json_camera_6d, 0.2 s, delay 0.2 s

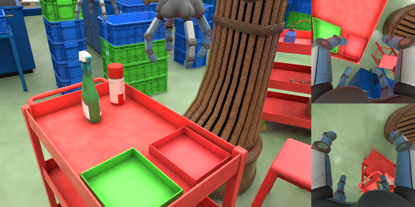R -313 -482 1378, 0 87 49, 50 43 -75, 195, tips 0 -110 179, 109 0 179, 0 109 179, -109 0 179. L 67 -148 759, 0 87 49, -28 -47 84, 140, tips 0 84 179, 76 0 179, 0 -76 179, -76 0 179. Camera 1257, 1 -87 -49
{"right": {"position": [-0.313, -0.482, 1.378], "rotation": [0.866, -0.245, 0.437, 0.500, 0.429, -0.752], "gripper": 0.195, "thumb": [0.000, -0.110, 0.179], "index": [0.109, 0.000, 0.179], "middle": [0.000, 0.109, 0.179], "ring": [-0.109, 0.000, 0.179]}, "left": {"position": [0.067, -0.148, 0.759], "rotation": [-0.961, 0.136, -0.241, -0.277, -0.466, 0.840], "gripper": 0.140, "thumb": [0.000, 0.084, 0.179], "index": [0.076, 0.000, 0.179], "middle": [0.000, -0.076, 0.179], "ring": [-0.076, 0.000, 0.179]}}

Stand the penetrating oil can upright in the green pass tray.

{"right": {"position": [-0.313, -0.482, 1.378], "rotation": [0.866, -0.244, 0.437, 0.500, 0.429, -0.752], "gripper": 0.195, "thumb": [0.000, -0.110, 0.179], "index": [0.109, 0.000, 0.179], "middle": [0.000, 0.109, 0.179], "ring": [-0.109, 0.000, 0.179]}, "left": {"position": [-0.003, -0.172, 0.828], "rotation": [-0.988, 0.072, -0.137, -0.155, -0.490, 0.858], "gripper": 0.117, "thumb": [0.000, 0.069, 0.179], "index": [0.065, 0.000, 0.179], "middle": [0.000, -0.065, 0.179], "ring": [-0.065, 0.000, 0.179]}}
